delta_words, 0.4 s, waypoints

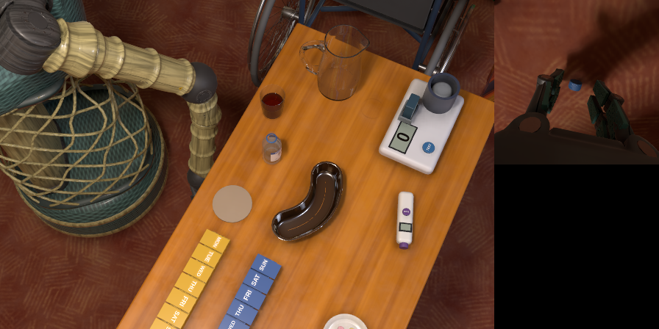R -236 2322 896, 0 100 -1, 95 0 32, 54. Camera 2389, -3 91 41, 100 4 0

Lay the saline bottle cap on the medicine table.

R left 1 down 15 away 3 tipaway 0 close 6
